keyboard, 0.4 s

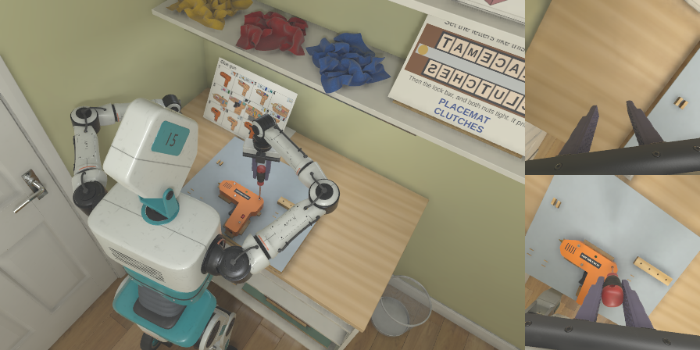R 42 1127 859, 0 100 0, 98 0 -18, 33. L -298 1251 1076, 0 100 0, 99 0 13, 55. Base. Camera 1342, 3 79 61, 100 -4 0

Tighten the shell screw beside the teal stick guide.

R> f1 e45 x11
